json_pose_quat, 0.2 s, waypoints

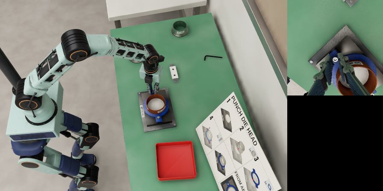R 547 125 68, 0 0 -100, 92 -39 0, 16. Base. Camera 561 -768 1446, -4 53 -85, 100 -5 -8
{"arm": {"position": [0.547, 0.125, 0.068], "rotation": [0.000, 0.833, 0.553, -0.001], "gripper": 0.016}, "base": [0.000, 0.000, 0.000]}

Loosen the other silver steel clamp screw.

{"arm": {"position": [0.547, 0.126, 0.068], "rotation": [0.000, 0.668, 0.744, -0.001], "gripper": 0.007}}
